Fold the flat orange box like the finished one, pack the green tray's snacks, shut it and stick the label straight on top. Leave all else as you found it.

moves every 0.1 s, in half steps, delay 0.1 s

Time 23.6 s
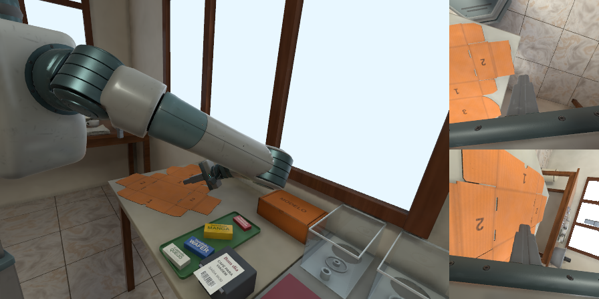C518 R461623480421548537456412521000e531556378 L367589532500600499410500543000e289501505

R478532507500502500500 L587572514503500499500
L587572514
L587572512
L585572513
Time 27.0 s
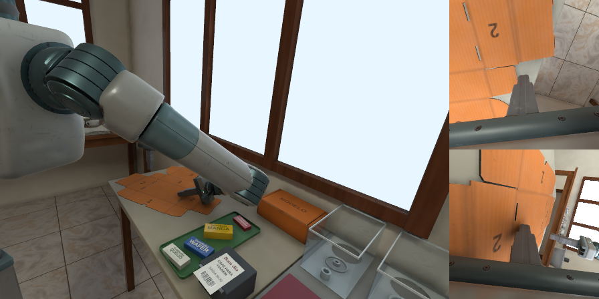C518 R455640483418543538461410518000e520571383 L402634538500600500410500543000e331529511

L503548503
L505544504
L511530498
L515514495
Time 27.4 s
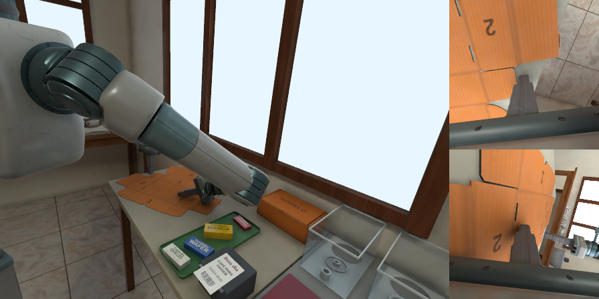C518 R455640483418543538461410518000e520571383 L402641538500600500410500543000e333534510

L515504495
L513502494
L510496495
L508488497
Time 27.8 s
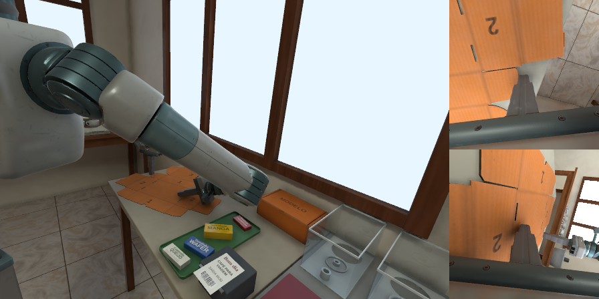C518 R455640483418543538461410518000e520571383 L404642538499600501410499543000e335535510

L510480497
L510474495e502480505
L515464493
L521454491
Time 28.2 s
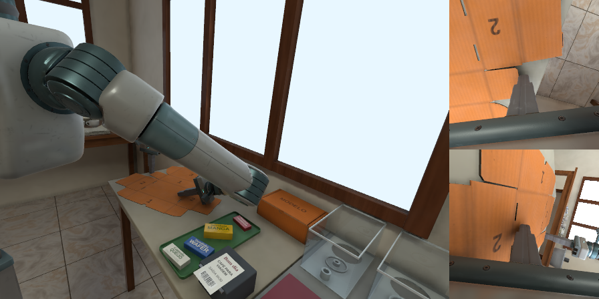C518 R455640483418543538461410518000e520571383 L404639538499600501409499542000e335533510

L528450487499502497500
L536450484
L541458482
L546464479
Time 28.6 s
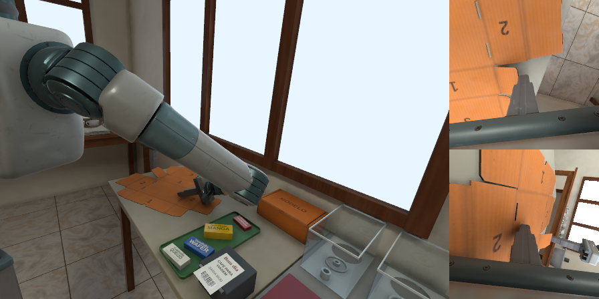C518 R455640483418543538461410518000e520571383 L408630536499600501410499543000e335528511

L550472476
L547480477
L518496492e513494501
L481506510
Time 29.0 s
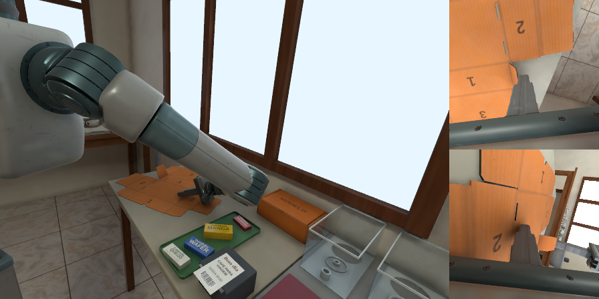C518 R455640483418543538461410518000e520571383 L416625532500600500410500543000e340525512

L447522527
L431530534499500497500
L446524529492500486500
L474512518487500473500
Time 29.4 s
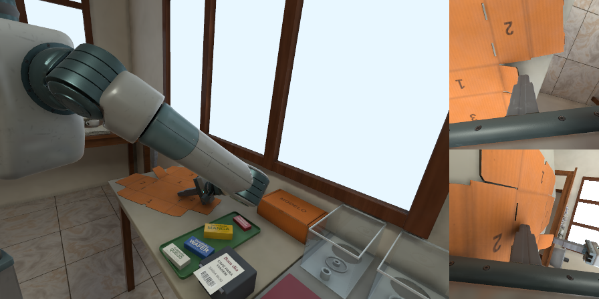C518 R455640483418543538461410518000e520571383 L406629537502600499410502543000e332527512

L495502509482500463500
L502496507482500459500e427530489
L504496506480500456500
L504494506480500456500
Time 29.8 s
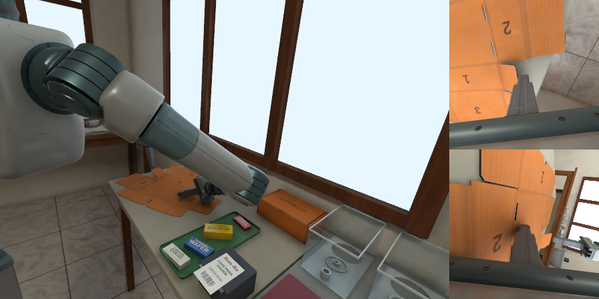C518 R455640483418543538461410518000e520571383 L406629538522597490413524542000e322531511

L504494506480500458500
L503492508480500458500
L504490506480500458500
L503492508481498461500
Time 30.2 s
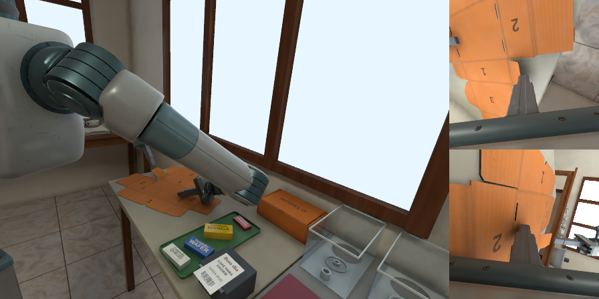C518 R455640483418543538461410518000e520571383 L406628539545586478422550538000e312539508

L502494505487498472500
hold
hold
hold
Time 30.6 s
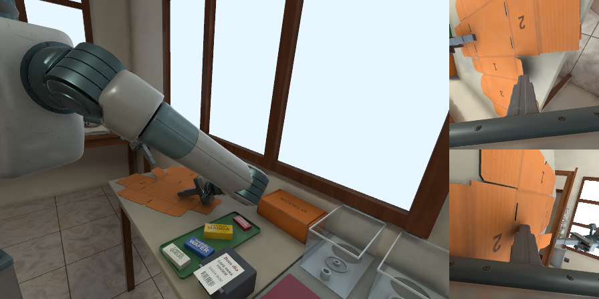C518 R455640483418543538461410518000e520571383 L406627539558577472431564533000e309546504

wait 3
L503502503
L503504503
hold
hold
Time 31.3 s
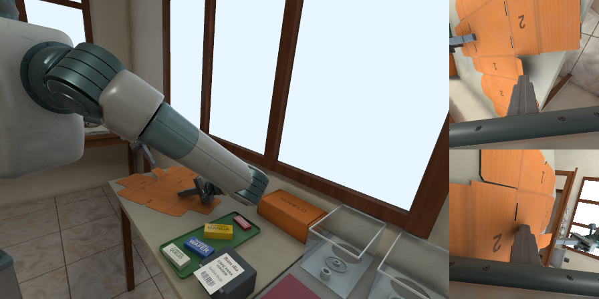C518 R455640483418543538461410518000e520571383 L407627539558577473431564533000e309546504

hold
L517516494501500503530
L533532487504500506500e532506506
L544548480e545512506
